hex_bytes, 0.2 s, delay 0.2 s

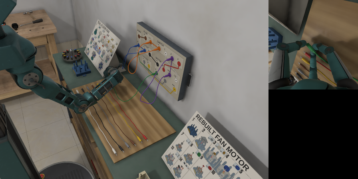R -158 883 1170, -19 85 49, 32 53 -79, 12, tips 0 -31 150, 4 3 152, -5 3 152. Base. Camera 1766, 1 63 77, 100 -2 0

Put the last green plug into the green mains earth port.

8057EE7F39CD8077F8E478008008007F17F280180D7F37FE800800800
